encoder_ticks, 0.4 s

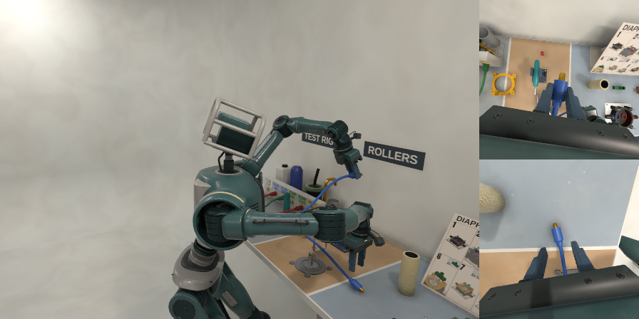R joints 98 12 -105 78 -80 79 -73, 503 -18 98, 1 -1 -100, -68 -73 0, 46. L joints 145 29 -121 92 -71 84 78, 512 184 382, 43 21 -88, 44 -90 0, 25. Torso joints 349. Base. Camera 227 -1065 718, -14 96 -23, 99 15 1
3165,2181,849,2934,1141,2944,1221,46,3695,2372,671,3091,1235,3005,2932,25,349,0,0,2048

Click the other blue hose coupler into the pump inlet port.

3097,2171,834,2889,1119,2899,1170,46,3695,2373,671,3091,1235,3006,2931,0,349,0,0,2048
